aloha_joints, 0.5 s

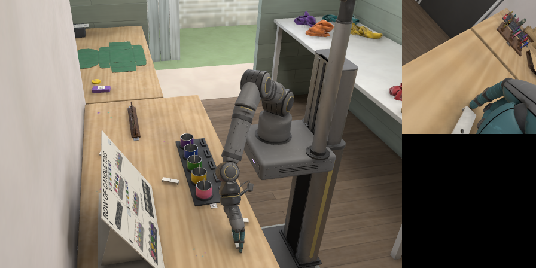R joints -43 47 9 90 51 22 -86, 345 450 12, 0 0 -100, 3 100 0, 53, tips 13 -5 104, 13 84 105, 5 37 63. Torso joints 588. Base. Camera 659 1312 971, -19 -83 -53, -98 21 1
[-0.746, 0.824, 0.149, 1.568, 0.898, 0.389, -1.500, 0.66, 0.013, -0.005, 0.104, 0.013, 0.084, 0.105, 0.005, 0.037, 0.063, 0.588, 0.000, 0.000, 0.000]

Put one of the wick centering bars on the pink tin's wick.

[-0.746, 0.824, 0.149, 1.568, 0.898, 0.389, -1.500, 0.33, 0.013, 0.004, 0.104, 0.013, 0.075, 0.105, 0.005, 0.037, 0.062, 0.588, 0.000, 0.000, 0.000]
